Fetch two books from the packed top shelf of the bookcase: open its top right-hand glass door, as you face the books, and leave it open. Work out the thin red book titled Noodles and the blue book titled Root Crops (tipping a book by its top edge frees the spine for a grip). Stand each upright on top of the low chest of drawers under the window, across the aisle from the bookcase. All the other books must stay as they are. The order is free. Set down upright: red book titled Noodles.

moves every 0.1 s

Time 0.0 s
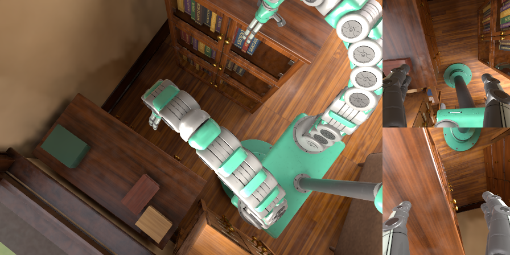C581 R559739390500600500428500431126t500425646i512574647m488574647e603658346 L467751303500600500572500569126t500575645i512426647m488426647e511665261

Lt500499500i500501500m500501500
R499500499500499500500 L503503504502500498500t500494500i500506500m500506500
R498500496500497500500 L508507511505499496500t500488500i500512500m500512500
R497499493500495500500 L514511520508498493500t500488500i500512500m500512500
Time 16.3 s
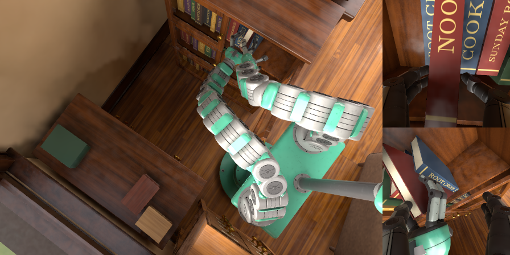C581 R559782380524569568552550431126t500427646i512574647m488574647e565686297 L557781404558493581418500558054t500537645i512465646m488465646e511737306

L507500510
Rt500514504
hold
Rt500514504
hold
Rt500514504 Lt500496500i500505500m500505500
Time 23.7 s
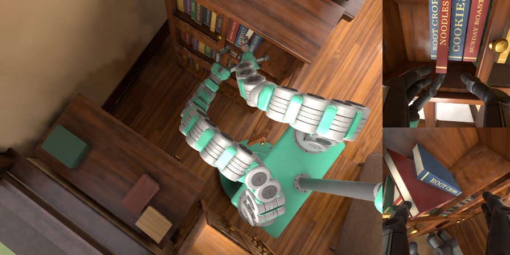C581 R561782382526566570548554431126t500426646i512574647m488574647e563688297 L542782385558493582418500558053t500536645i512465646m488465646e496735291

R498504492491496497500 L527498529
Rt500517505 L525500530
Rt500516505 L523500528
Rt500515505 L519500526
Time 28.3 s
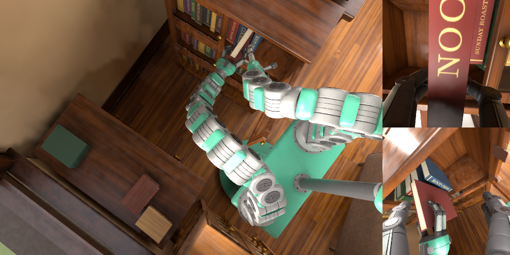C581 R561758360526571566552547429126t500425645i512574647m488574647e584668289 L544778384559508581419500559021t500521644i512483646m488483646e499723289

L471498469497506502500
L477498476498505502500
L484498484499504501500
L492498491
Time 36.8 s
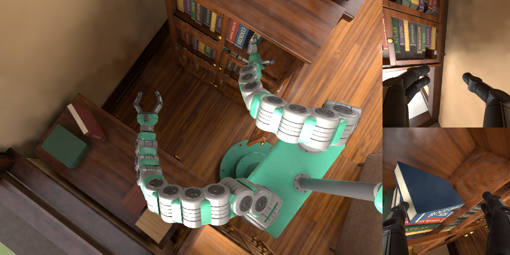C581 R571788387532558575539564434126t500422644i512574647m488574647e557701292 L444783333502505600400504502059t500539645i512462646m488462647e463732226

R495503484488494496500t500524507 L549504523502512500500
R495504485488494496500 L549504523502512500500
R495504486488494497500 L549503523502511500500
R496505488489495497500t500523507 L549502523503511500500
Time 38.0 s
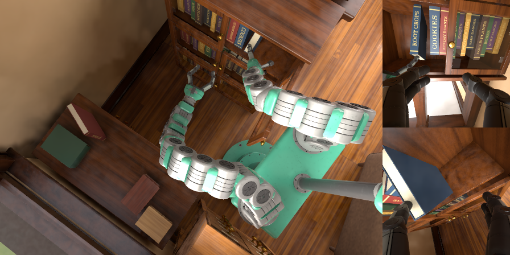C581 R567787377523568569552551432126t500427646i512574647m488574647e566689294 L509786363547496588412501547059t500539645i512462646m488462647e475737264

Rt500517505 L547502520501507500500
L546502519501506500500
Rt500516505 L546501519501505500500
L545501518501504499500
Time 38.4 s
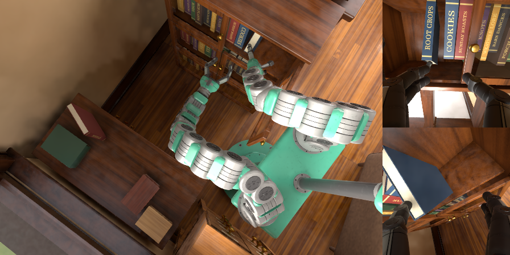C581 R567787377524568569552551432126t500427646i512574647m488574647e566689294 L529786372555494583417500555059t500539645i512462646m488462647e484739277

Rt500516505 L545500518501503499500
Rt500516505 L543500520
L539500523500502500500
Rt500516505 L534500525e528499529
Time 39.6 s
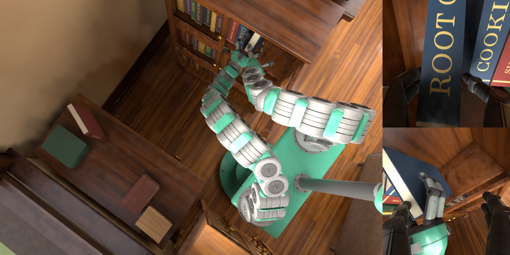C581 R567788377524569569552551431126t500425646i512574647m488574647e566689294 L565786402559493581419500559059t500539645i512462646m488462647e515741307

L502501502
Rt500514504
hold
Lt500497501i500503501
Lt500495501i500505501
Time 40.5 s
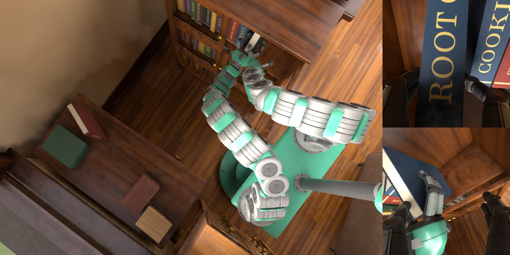C581 R567788377524569569552551431126t500425645i512574647m488574647e566689294 L566786402558493581419500558050t500532646i512469647m488462647e516741308

Lt500495500i500505500
Lt500495500i500506500
Rt500513505 Lt500495500i500506500
Lt500495500i500506500
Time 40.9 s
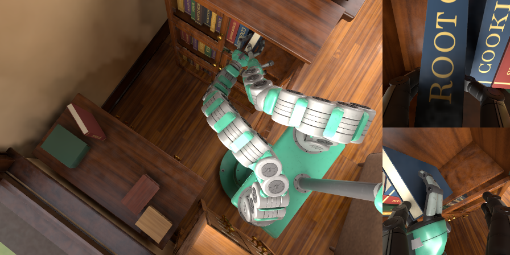C581 R567788377524569569552551431126t500425645i512574647m488574647e566689294 L566786402558493581419500559040t500526646i512475647m488462647e516741308

Lt500495500i500501500
R501505500496501498500 Lt500497500
Lt500488496i500511497m500510499
Lt500476489i500522492m500521496
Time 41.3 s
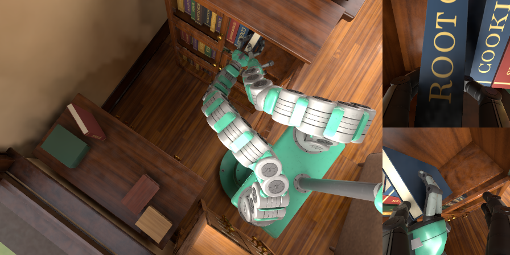C581 R567788377524569568552550431126t500425646i512574647m488574647e566689295 L565786402558493581419500558036t500523646i512475647m488463647e516741308

Lt500467482i500530487m500528492
Li500531487m500519494
Rt500513504 Lt500467482i500534486m500514496
hold
Lt500467483
hold
Rt500512504 L501500500
hold
L501499499
hold
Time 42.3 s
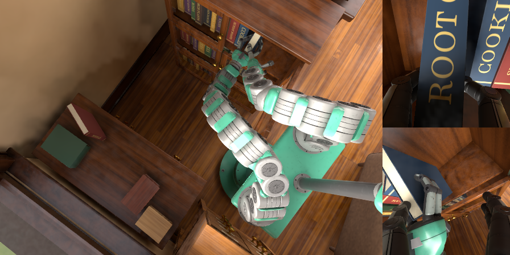C581 R567788377524569568552550431126t500425646i512574647m488574647e566689295 L566786402558493581419500559027t500520644i512476647m488475645e516741308

hold
hold
R500496495
R498486486
R498477474t500507503 L500499500
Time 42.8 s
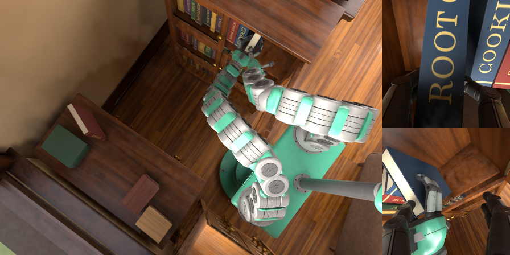C581 R567785374525570567552549430122t500435649i512574647m488574647e569685294 L566786402558493581419500559027t500520644i512476647m488475645e516741307

R497471464t500494498 L499498499
R496464463t500490497 L496494494499500501500
R494459466t500490496 L491491487498500501500
R492456471 L485491480497500503500
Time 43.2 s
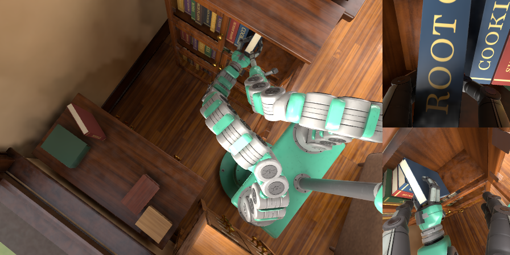C581 R566770359525571566552548429126t500428647i512574647m488574647e582673288 L564785399558495581419501558027t500520644i512476647m488474645e513739304

R492457475 L480492474496500504500
R494466480 L476494468495501504500
R495476486 L474496463495501504500
R498487493 L468496462495503504500
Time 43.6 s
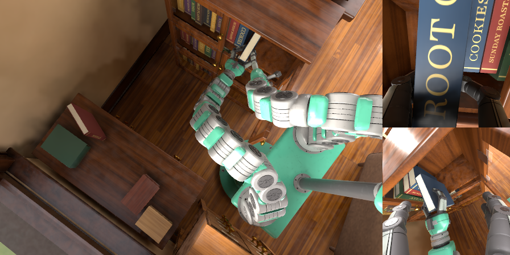C581 R563755350525571566552547429126t500425646i512574647m488574647e590665285 L555784386558506581419500558027t500519644i512476647m488474645e503730291

L466496464496506503500
L471497471497507502500i500535484
L480498480498506502500
L490499490
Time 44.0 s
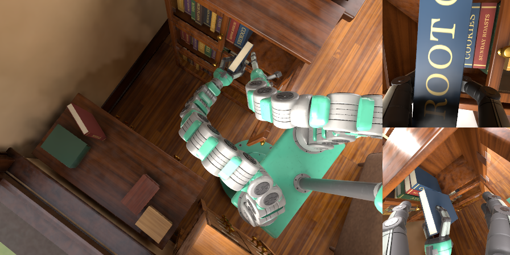C581 R563754350526571566552547429126t500425646i512574647m488574647e590665285 L543783373564513576424500565027t500519644i512476647m488474645e494723283

L497498497
hold
hold
hold
hold
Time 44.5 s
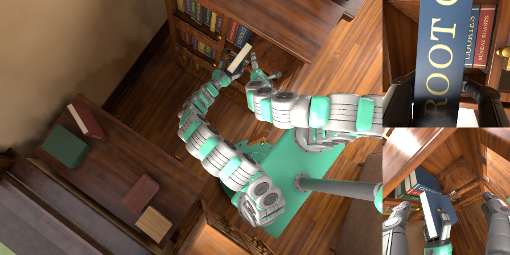C581 R563754350526571566552547429126t500425646i512574647m488574647e590665285 L543783372565513575424500565027t500519644i512476647m488474645e494722283

L488499494500498499500
L476499488500496499500
L463498482500494499500
L456498478500493500500e478497471
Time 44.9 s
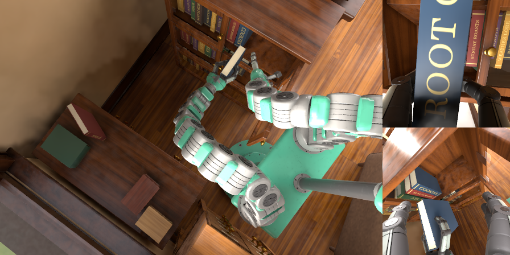C581 R563754350526571566552547429126t500425646i512574647m488574647e590665285 L533783367561512579421501561027t500519644i512476647m488474645e488723276

L451498476500493500500
L450498476499493500500
L450498476499492500500
L450498476500492500500
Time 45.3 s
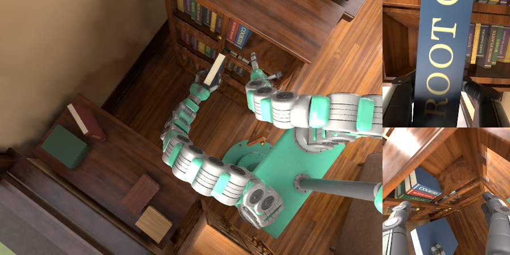C581 R563754350526571566552547429126t500425646i512574647m488574647e590665285 L512783356551514585414502552027t500519644i512476647m488474645e479721261

L451499476500492499500
L451499475499491499500
L451500475499491500500
L451501475500491500500
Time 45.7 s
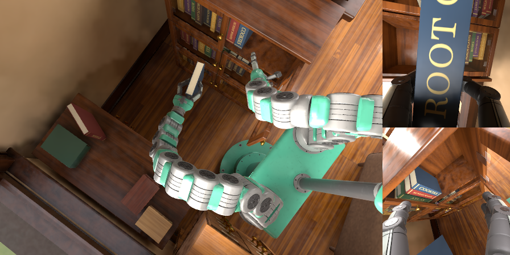C581 R563754350526571566552547429126t500425646i512574647m488574647e590665285 L490783345540515591408502540027t500519644i512476647m488474645e471721246

L452502474500491500500
L453502473499491499500
L453503473499490499500
L453504473499489500500
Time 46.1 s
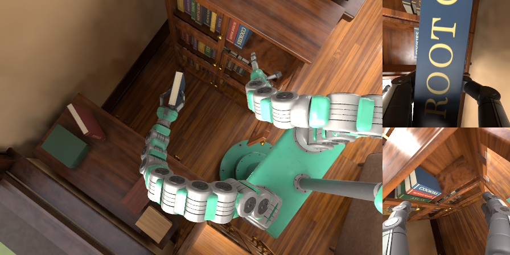C581 R563754350526571566552547429126t500425646i512574647m488574647e590665285 L469785334527516595404503527027t500519644i512476647m488474645e466723233

L453505472499489500500
L453506472499489500500
L453507472499489500500
L454508471499488499500
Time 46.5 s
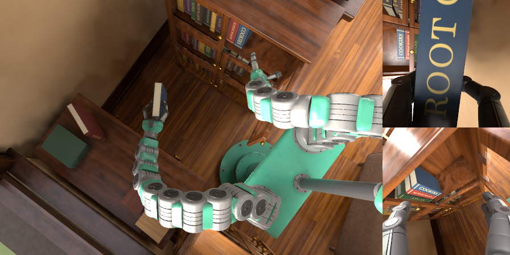C581 R563754350526571566552547429126t500425646i512574647m488574647e590665285 L448788321512517598401504511027t500519644i512476647m488474645e462726220

L455509471499488499500
L456509471499488500500
L456510470499488500500
L455510470499487500500
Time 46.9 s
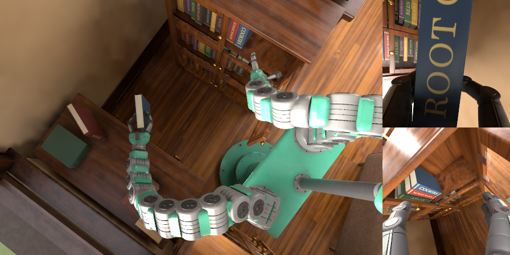C581 R563754350526571566552547429126t500425646i512574647m488574647e590665285 L429793308494519598400505493027t500519644i512476647m488474645e459730210

L455509470499487500500
L456509471499487500500
L457510470499487499500
L458511471499487499500
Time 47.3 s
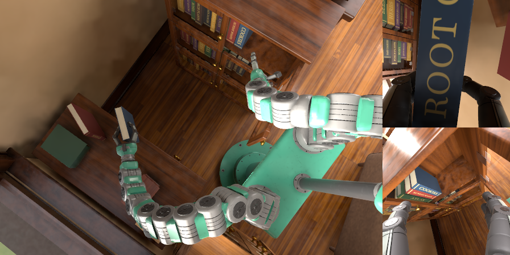C581 R563754350526571566552547429126t500425646i512574647m488574647e590665285 L409797295476521595403505475027t500519644i512476647m488474645e458735203

L457511471498487500500
L459509473498488500500
L468506479499490500500
L478504486500493500500
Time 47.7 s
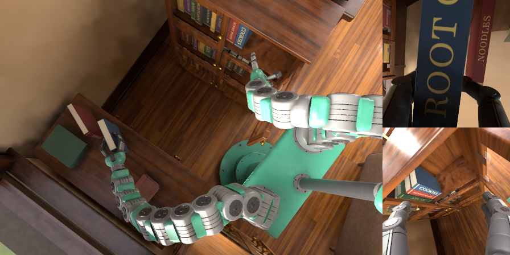C581 R563754350526571566552547429126t500425646i512574647m488574647e590665285 L393802283462523590408505460027t500519644i512476647m488474645e456739200

L489501493
hold
hold
hold
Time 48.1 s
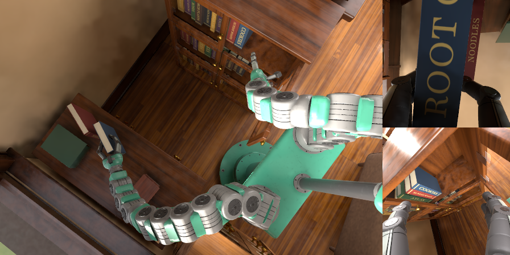C581 R563754350526571566552547429126t500425646i512574647m488574647e590665285 L389803281459523588410505456027t500519644i512476647m488474645e456740200

hold
L500503500500499501500
L500507500t500469484i500536483m500515496
L500510500
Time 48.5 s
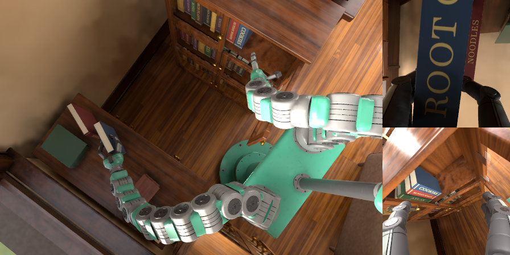C581 R563754350526571566552547429126t500425646i512574647m488574647e590665285 L389805281458523588411504456027t500519644i512476647m488474645e456741200

L500510501
L500509502
L499506503
L499503502
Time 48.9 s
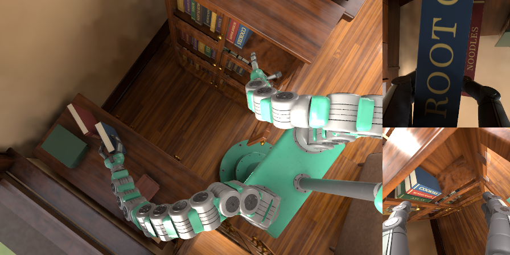C581 R563754350526571566552547429126t500425646i512574647m488574647e590665285 L388809282458523588410504456027t500520644i512476647m488474645e455745202

L500501501
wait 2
Lt500476489i500528489m500511497
Lt500491497i500510497m500504499
L501500499t500501500i500499500m500499500
L502500499t500501500i500499500
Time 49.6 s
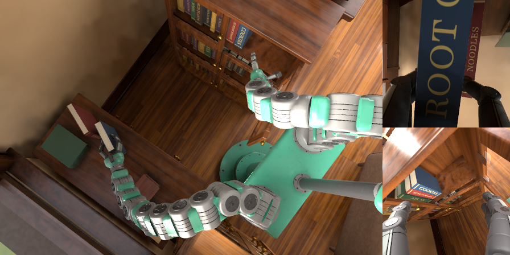C581 R563754350526571566552547429126t500425646i512574647m488574647e590665285 L388809282458523588410504456031t500522645i512474647m488473646e455745202

L503500500t500501500i500498500m500498500
L503498499t500501500i500498500m500497500
L503489496t500507500i500495500m500494500
L504479493t500516500i500490500m500488501
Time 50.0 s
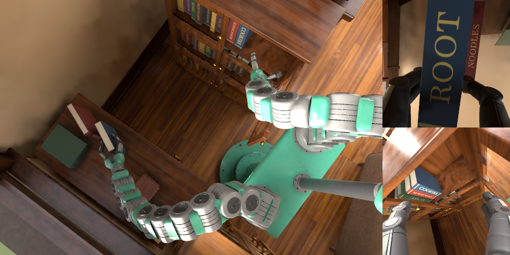C581 R563754350526571566552547429126t500425646i512574647m488574647e590665285 L390806281457523587411504455039t500526645i512471647m488469646e456743200

L506470489t500524499i500486499m500484500
L508465489t500522499i500487500m500486501
L513465498t500510500m500493500
L519472511t500501500i500496500m500499500
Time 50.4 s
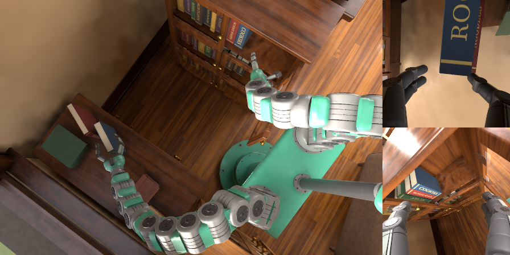C581 R563754350526571566552547429126t500425646i512574647m488574647e590665285 L395792279457523587411504455074t500548645i512458647m488455647e461732194

L524481526t500496501m500502500
L527492537
L528497541e510500518
L526496539e508498519
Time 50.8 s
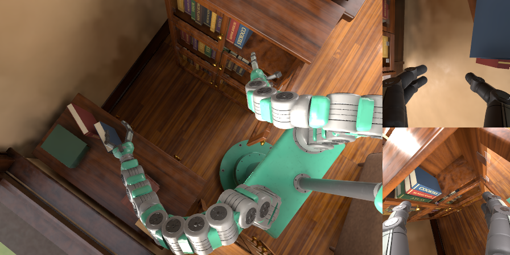C581 R563754350526571566552547429126t500425646i512574647m488574647e590665285 L406788294457523587411504455070t500544646i512457647m488457647e467729198

L521497530e505497517
R500500500 L515498521500501499500e502496513
L507500510e500497508
hold
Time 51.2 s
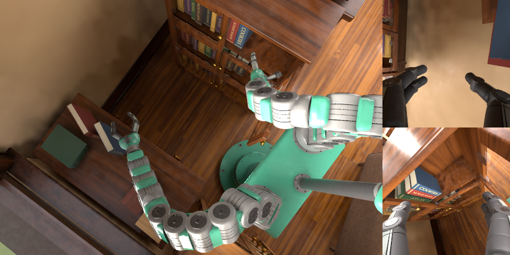C581 R563754350526571566552547429126t500425646i512574647m488574647e590665285 L411787302458523588410505456070t500544646i512457647m488457647e469728203

hold
hold
hold
L500500500
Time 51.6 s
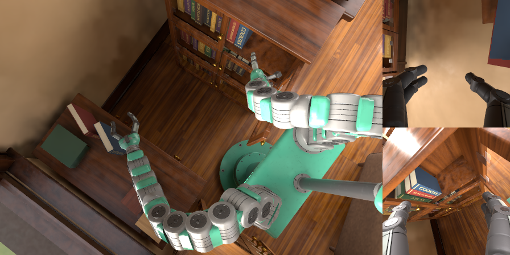C581 R563754350526571566552547429126t500425646i512574647m488574647e590665285 L411787302458523588410505456070t500544646i512457647m488457647e468728204

hold
hold
hold
hold
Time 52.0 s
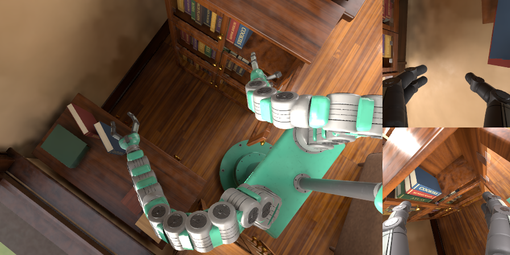C581 R563754350526571566552547429126t500425646i512574647m488574647e590665285 L411787302458523588410505456070t500544646i512457647m488457647e468728204

done
